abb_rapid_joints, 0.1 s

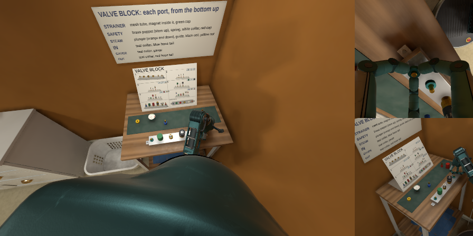R joints -6 10 114 -29 -94 -142, 463 -13 35, 0 0 -100, -74 67 0, 18, tips 0 -17 135, 15 9 136, -15 9 136. Torso joints 693. Base. Head 20 57. Camera 96 24 725, 51 18 -84, 34 -94 0
MoveAbsJ [-6.0,10.5,113.6,-28.7,-94.3,-142.1], vmax, fine, tool0;
g_MoveTo 18.3;
Set_thumb [0.0,-17.4,135.5];
Set_index [14.9,8.6,135.5];
Set_middle [-15.4,8.9,135.6];
Set_torso [693.3];
Set_base [0.0,0.0,0.0];
Set_head [19.7,57.0];

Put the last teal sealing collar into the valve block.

MoveAbsJ [-6.0,10.1,113.0,-28.7,-93.3,-141.6], vmax, fine, tool0;
g_MoveTo 3.3;
Set_thumb [0.0,-16.0,134.7];
Set_index [12.1,7.0,133.8];
Set_middle [-12.3,7.1,133.8];
